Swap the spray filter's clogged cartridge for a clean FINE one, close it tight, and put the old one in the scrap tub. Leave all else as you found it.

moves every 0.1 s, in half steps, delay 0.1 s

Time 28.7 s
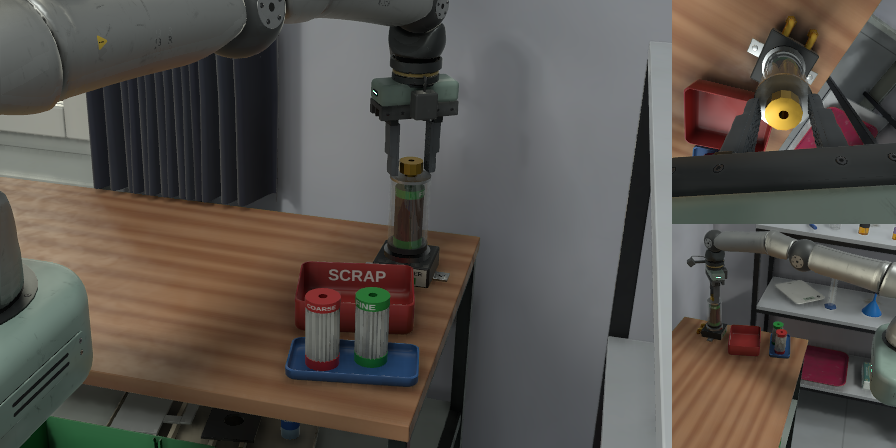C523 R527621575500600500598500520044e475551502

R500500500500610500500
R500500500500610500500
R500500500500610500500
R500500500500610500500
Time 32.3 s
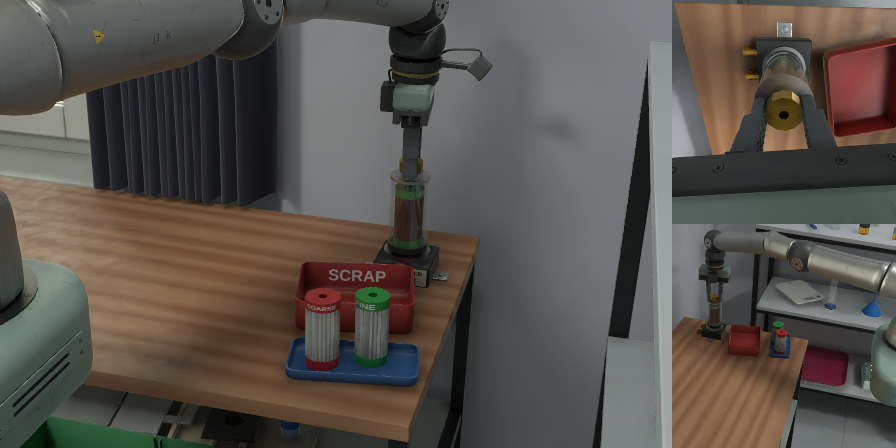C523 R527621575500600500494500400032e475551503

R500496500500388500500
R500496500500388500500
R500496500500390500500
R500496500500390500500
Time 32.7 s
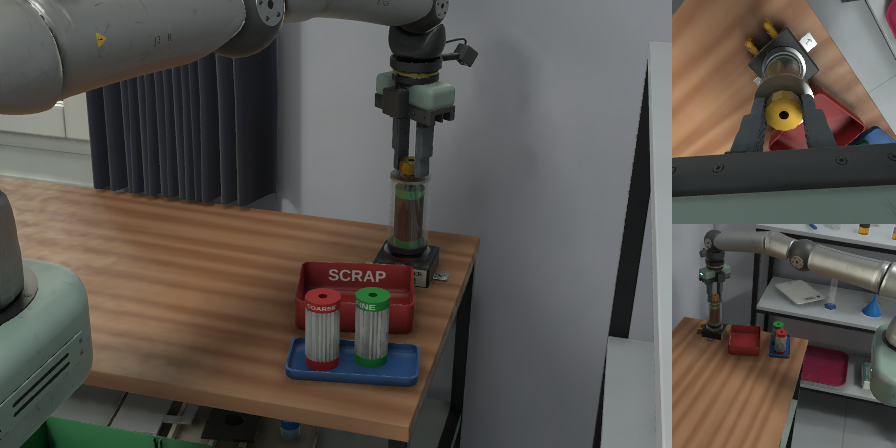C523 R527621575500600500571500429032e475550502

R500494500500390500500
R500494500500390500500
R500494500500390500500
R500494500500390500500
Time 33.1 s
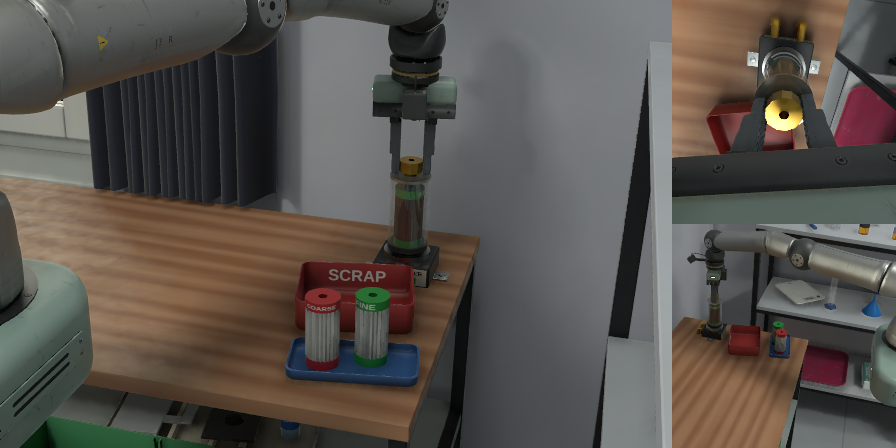C523 R527621575500600500600500505032e475550502

R500494500500390500500
R500494500500390500500
R500492500500390500500
R500492500500388500500
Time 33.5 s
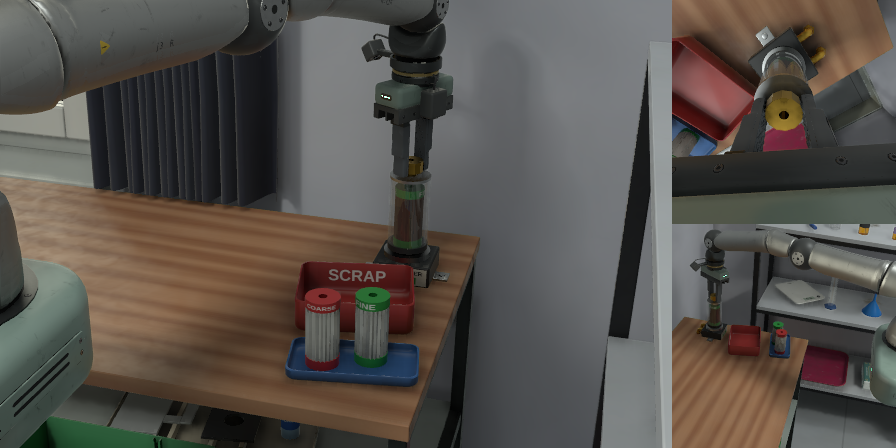C523 R527621575500600500563500577032e476550502

R500492500500388500500
R500492500500390500500
R500492500500390500500
R500492500500398500500
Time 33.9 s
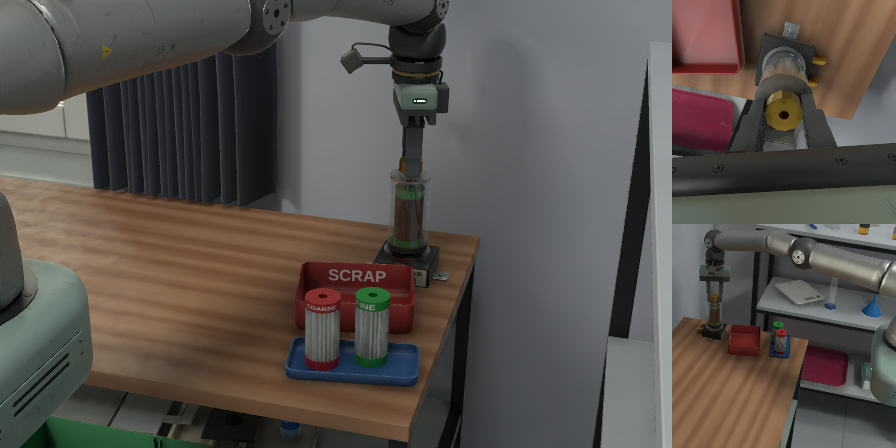C523 R527621575500600500485500599032e476550501

R500492500500436500500
hold
hold
R500492500500500500500
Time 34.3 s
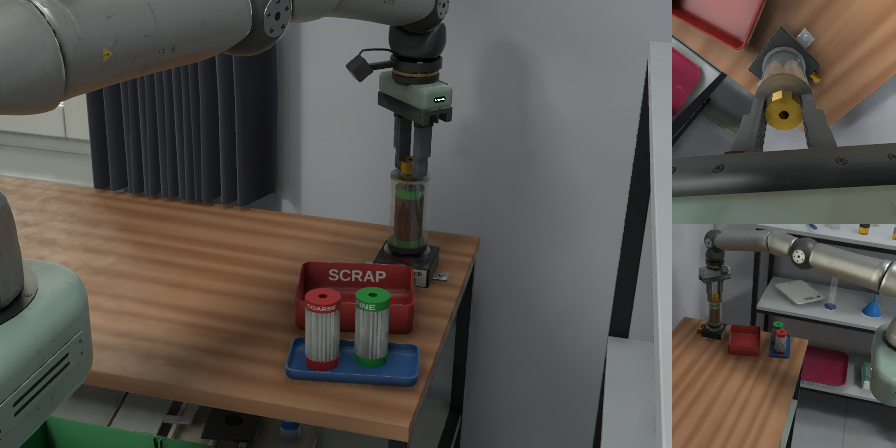C523 R527621575500600500448500585032e477550501

hold
R500492500500500500512
R500496500
R498500499500508500500
R498508499499548502500
R500504500500588500500
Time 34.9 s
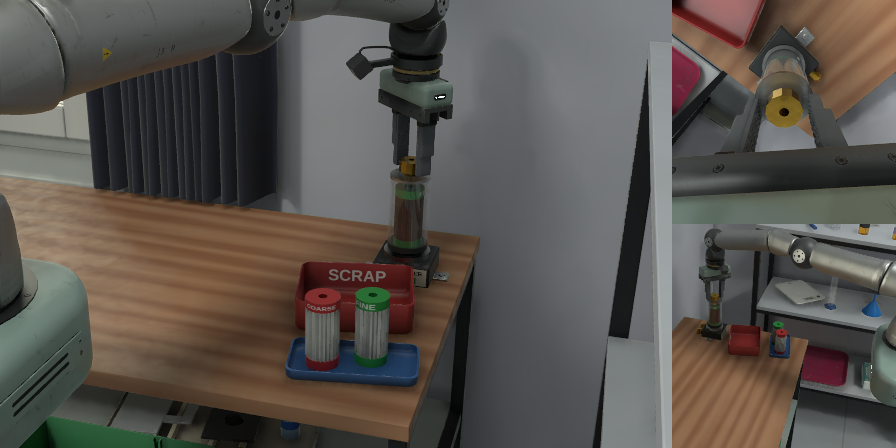C523 R527620575500600500450500586044e477549501

R498504499500606500500
R498500499500610500500
R501500498499610502500
R500502500499612502500
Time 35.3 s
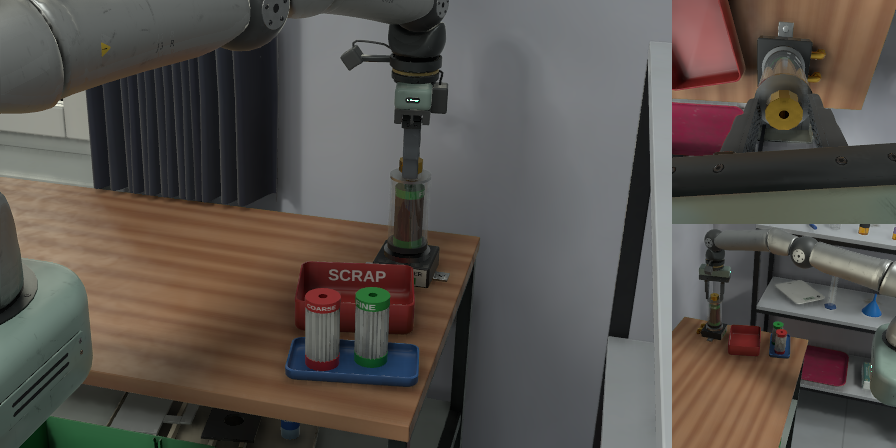C523 R527620575500600501511499599044e476549501

R500500500500610500500
R498500499500610500500
R500500500500610500500
R500500500500610500500
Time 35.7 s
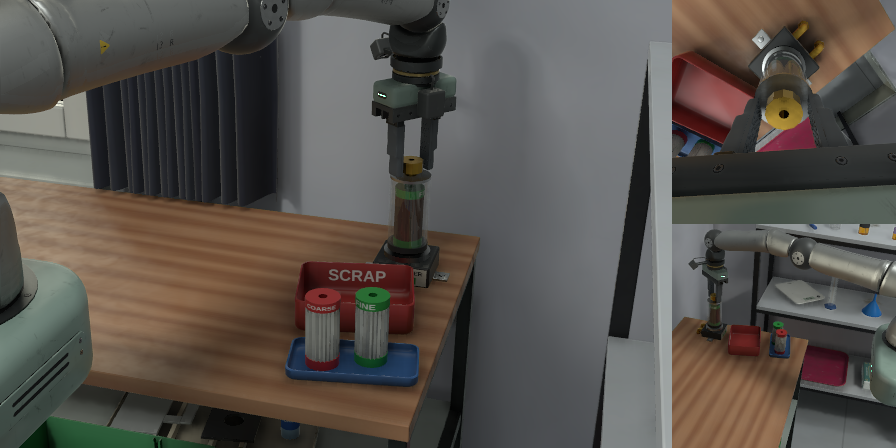C523 R527621575500600500587500549044e476549502

R500500500500610500500
R500498500500610500500
R498502499499610502500
R500500500500610500500
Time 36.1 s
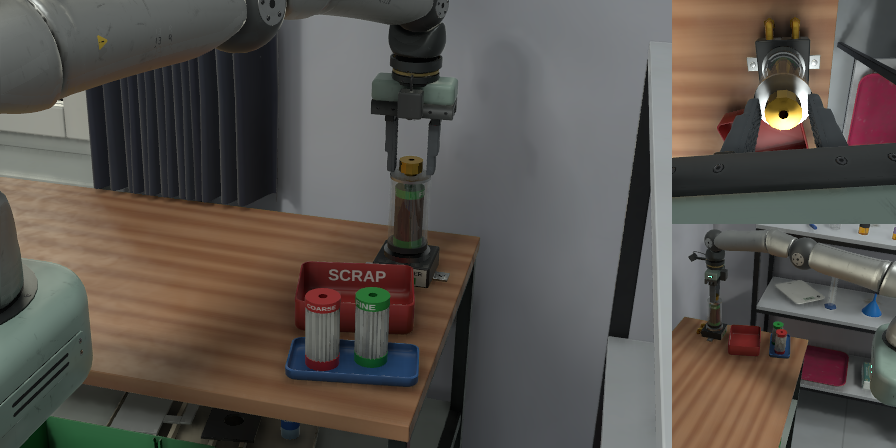C523 R527621575500600500595500468044e475549502

R500500500500610500500
R500498500500610500500
R500500500500610500500
R500500500500610500500
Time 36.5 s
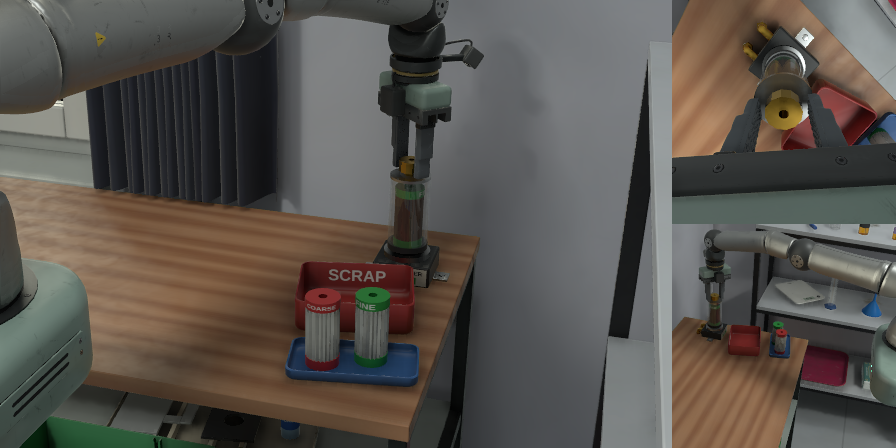C523 R527621575500600500540500409044e475550502

R500500500500610500500
R500500500500610500500
R500500500500610500500
R500500500500610500500
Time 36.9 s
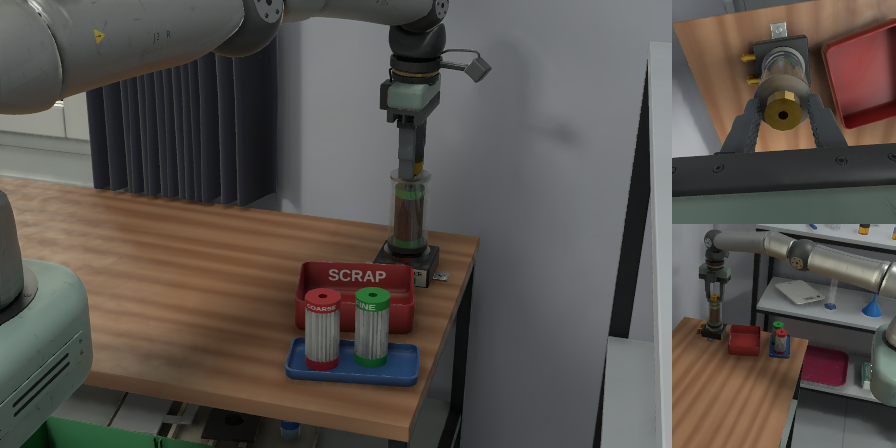C523 R527621575500600500459500409044e475550503

R500500500500610500500
R500500500500610500500
R500500500500610500500
R502502501500602500500
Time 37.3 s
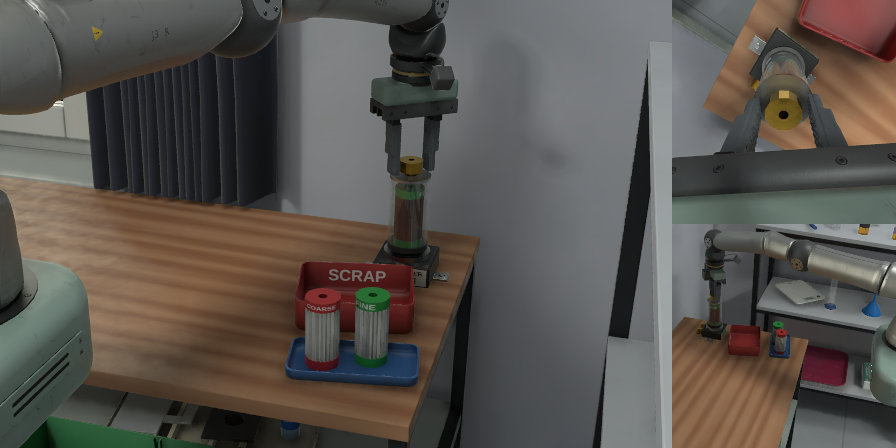C523 R527621575500600500405500469044e474551503

R500500500500564500500
R500500500500524500500
R500498500501504498500
hold
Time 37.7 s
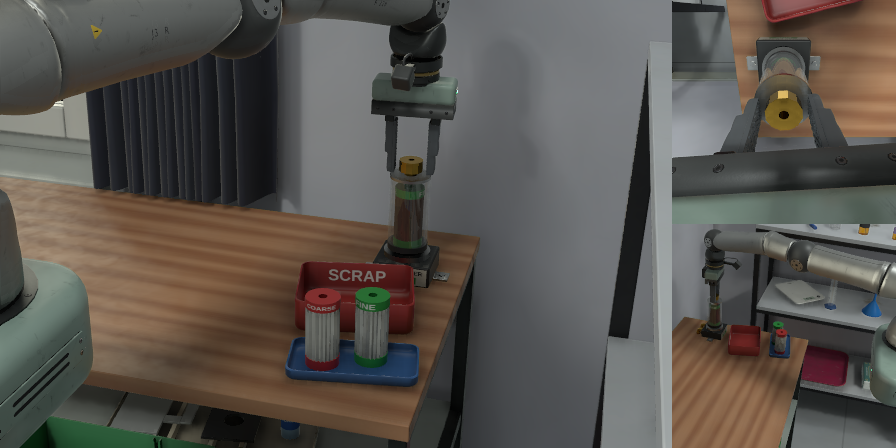C523 R527621575499600500402500518044e474551503

hold
R500498503500500500460
R500498503500500500460
R500500500500500500465
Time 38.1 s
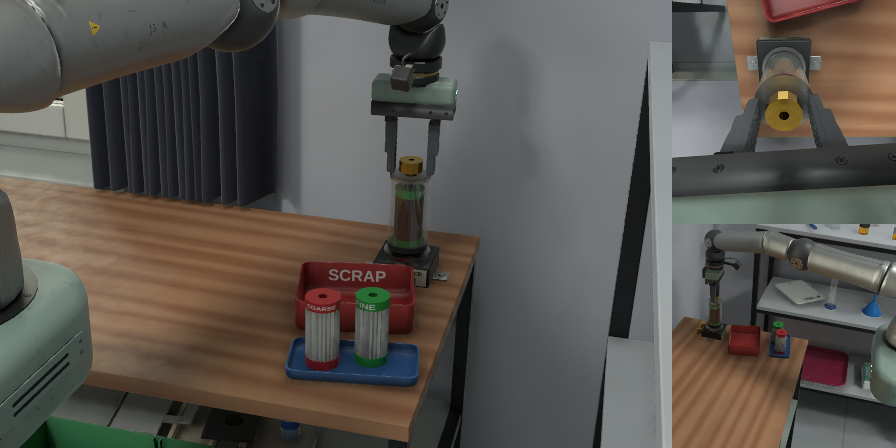C523 R527621575500600500402500519035e474550503

hold
R500500500500492500500
R500500500500452500500
R500500500500412500500
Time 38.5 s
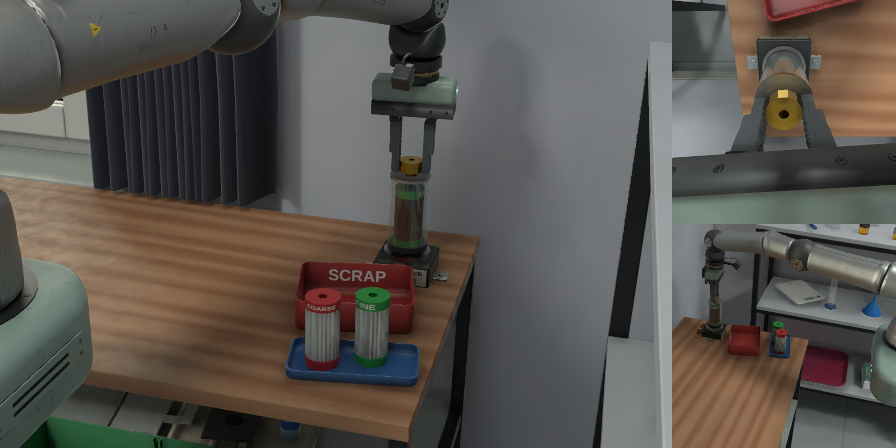C523 R527621575500600500402500518031e474550503

R500500500500394500500
R500500500500390500500
R500500500500390500500
R500498500500390500500
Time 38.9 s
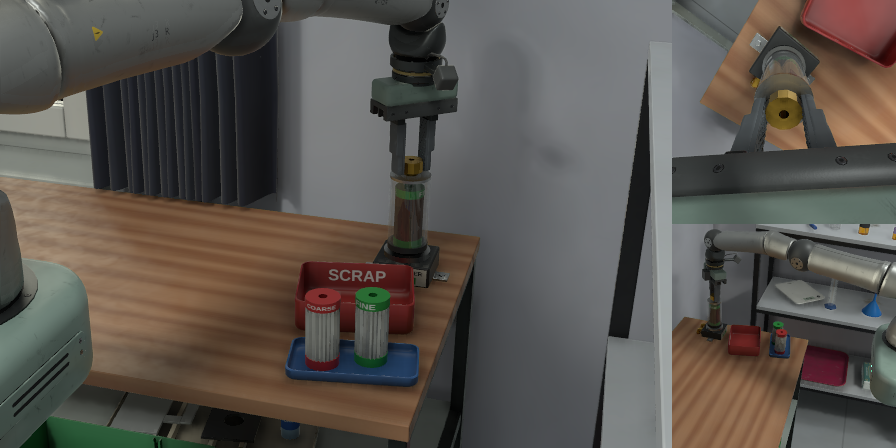C523 R527621575500600500416500446031e474550503

R500498500500388500500
R500498500500390500500
R500498500500390500500
R500498500500390500500
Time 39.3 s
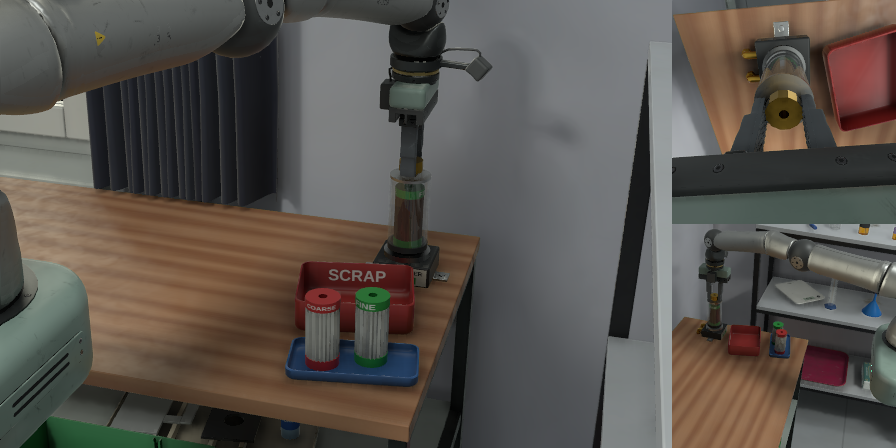C523 R527620575500600500474500403031e475550502

R500498500500390500500
R500496500500388500500
R500496500500388500500
R500496500500390500500
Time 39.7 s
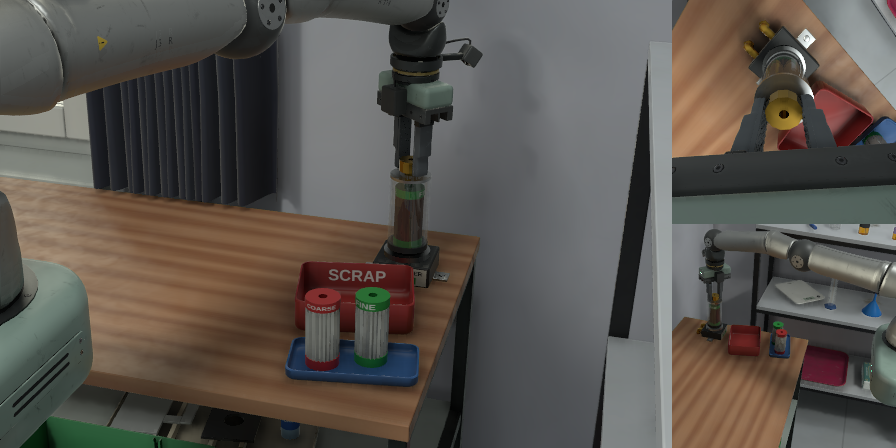C523 R527620575500600500563500422031e475551502

R500496500500390500500
R500498500500390500500
R500498500500390500500
R500498500500390500500
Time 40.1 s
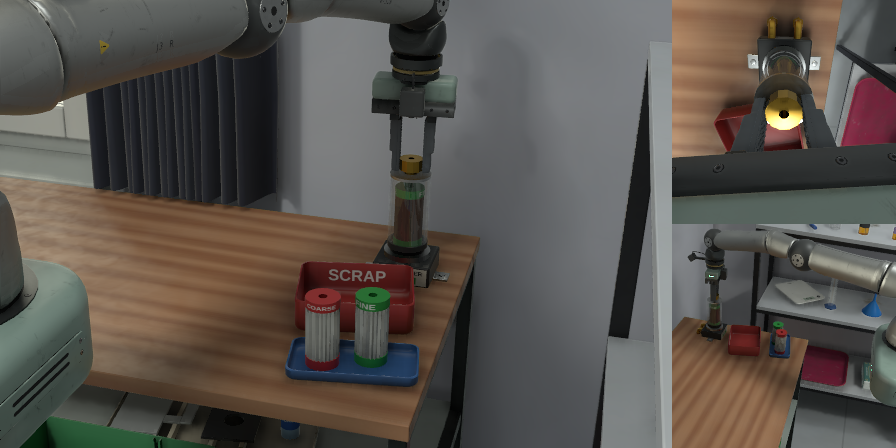C523 R527620575500600500600500495031e476550502

R500498500500390500500
R500498500500390500500
R500498500500390500500
R500498500500390500500
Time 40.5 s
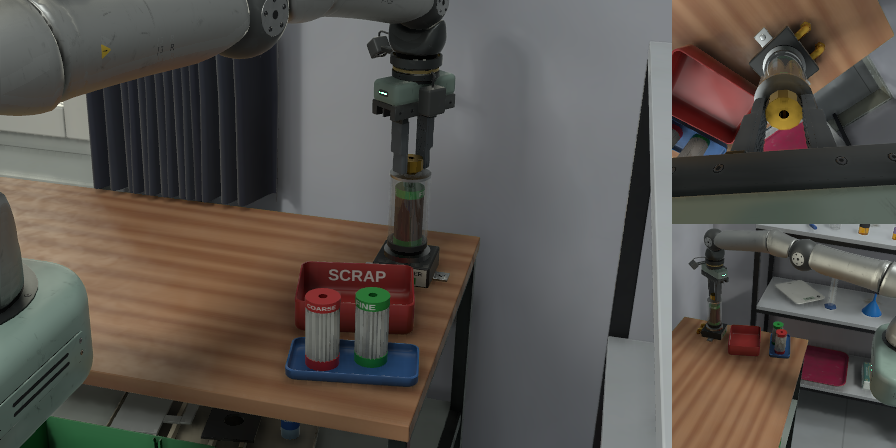C523 R527620575500600500571500571031e476550502

R500498500500390500500
R500496500500390500500
R500496500502390501500
R500498500502398501500
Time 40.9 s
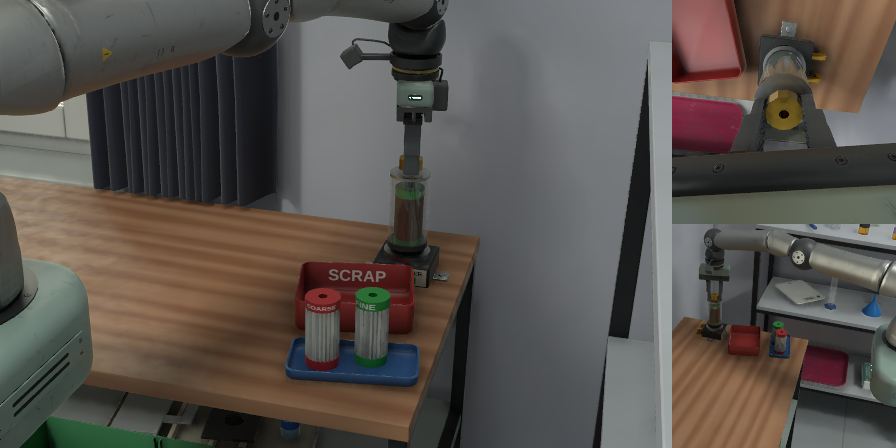C523 R527620575500600500495500600031e476550501

R500498500500436500500
hold
hold
R500498500500500500500
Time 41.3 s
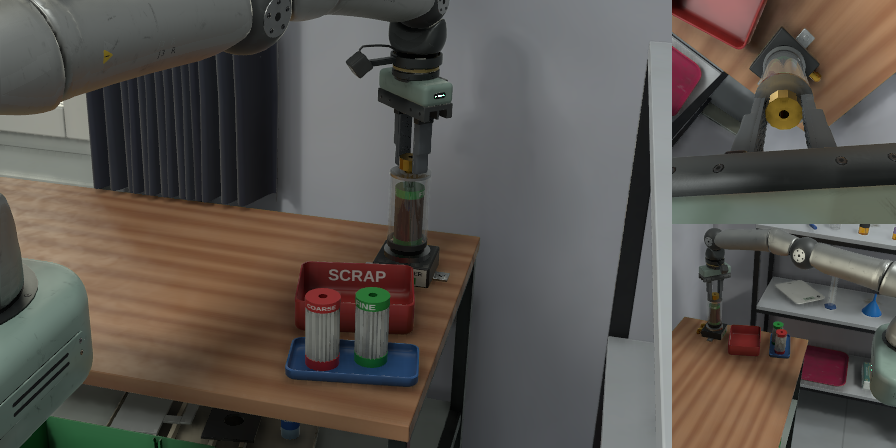C523 R527619575500600500448500586031e477549501

hold
R500496500
R500480500500496500500
R500456500500492500500
R500428500500492500500
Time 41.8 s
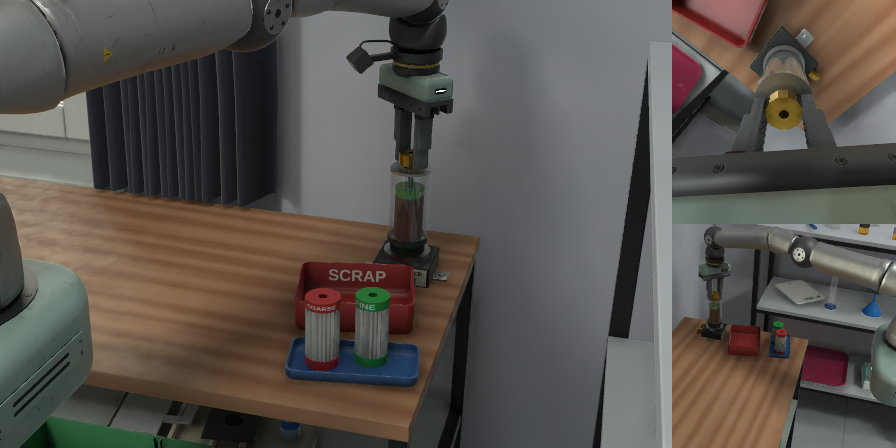C523 R527617575500600500446500584031e477549501

R500410500500494500500
R500404500500504500500
R500406500500514500500e494494501
R488416503500536500500e490476500
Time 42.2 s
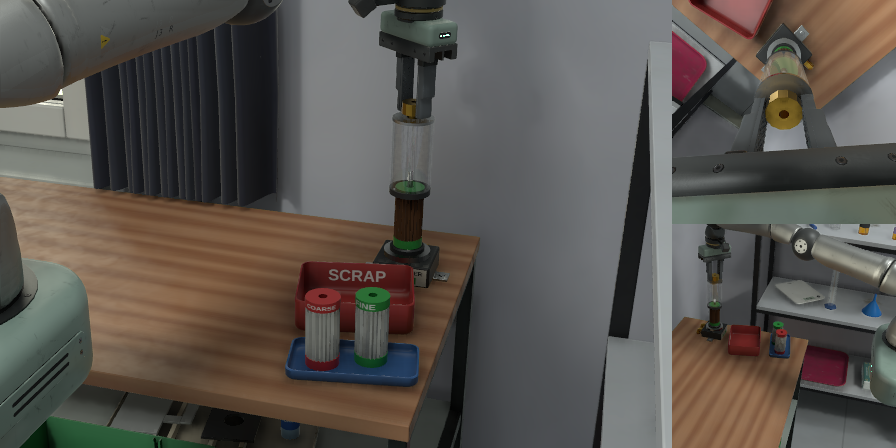C523 R527597575500600500446500584031e476542501

R471422508500562500500e480448500
R452448514500572500500e470420500
R442480516500568500500e464412498
R435504516500564500500
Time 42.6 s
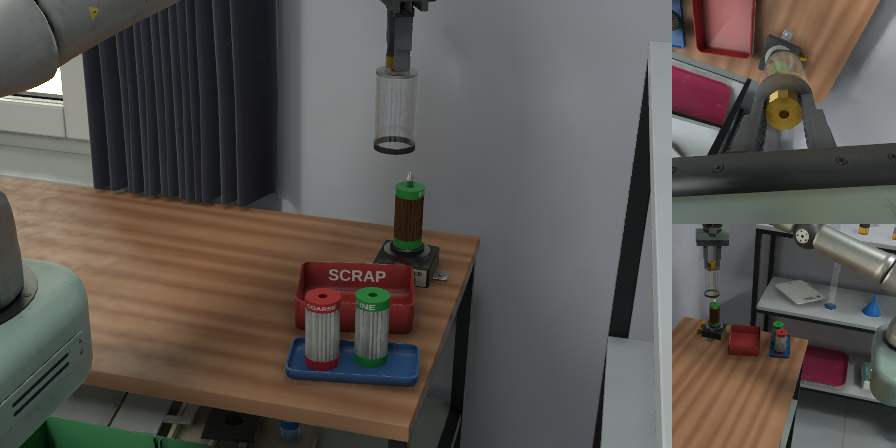C523 R519584578500600500488500599031e472531501

R426510521500574500500
R413516524500588500500
R416536524500594500500
R427558520500596500500
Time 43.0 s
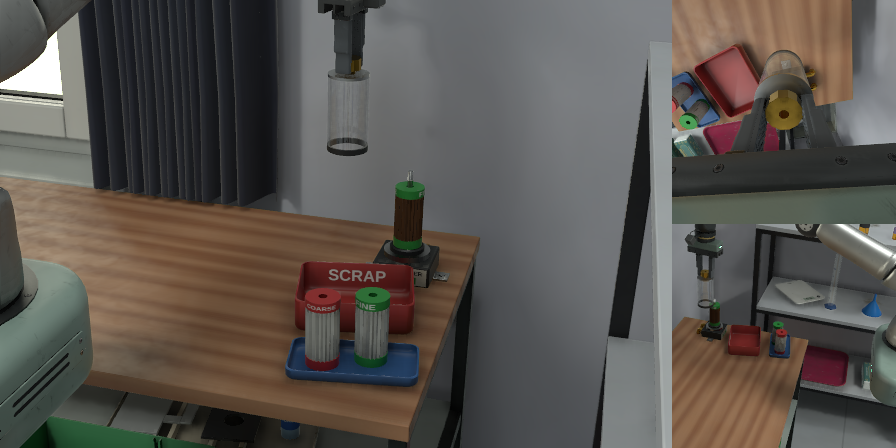C523 R502587583500600500546500589031e462518502

R453578512499596502500
R475592506499598502500
R493600502500598500500
R499600502500596500500
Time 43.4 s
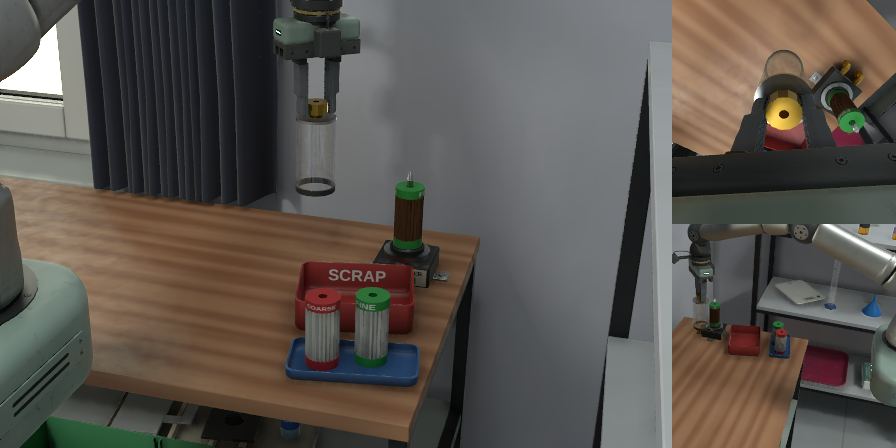C523 R494606585500600500594500534031e455521507

R500596500500584500500
R500588500500568500500
R498566499500546500500
R501542498500524500500
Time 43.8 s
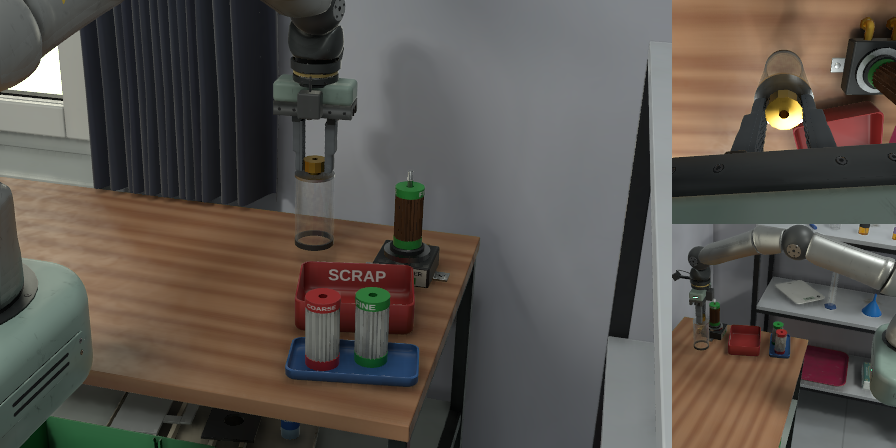C523 R493624585500600500598500481031e454533511

R500524500500510500500
R500516500
R500508500
hold
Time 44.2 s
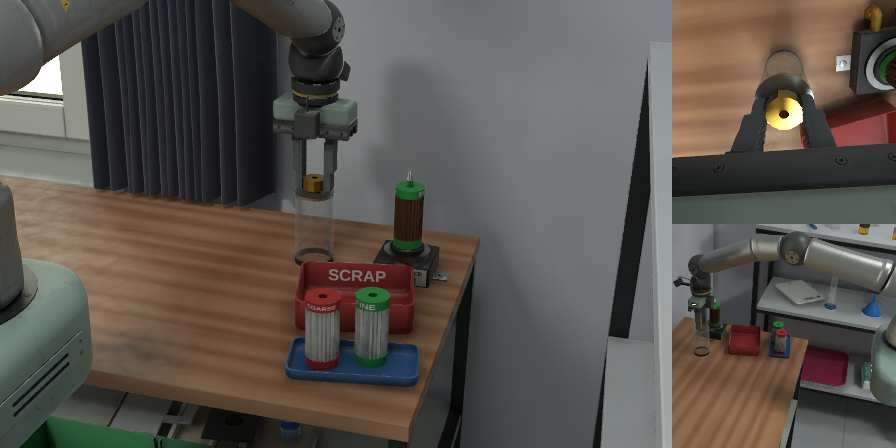C523 R493631585500600499595500470031e454538512

hold
R500502500501500498533
R500500500
hold
hold
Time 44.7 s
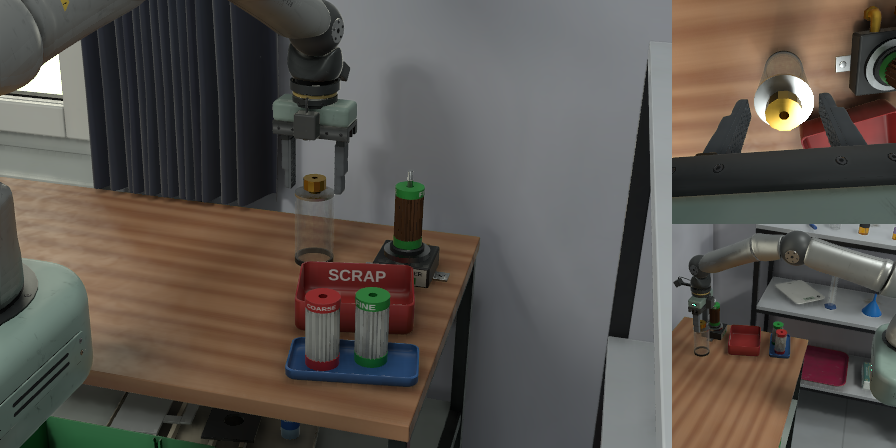C523 R493632585500600500595500470064e454537512

R500500500
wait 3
R500482500499502502492
R501460498500506500500
R508434499500510500500
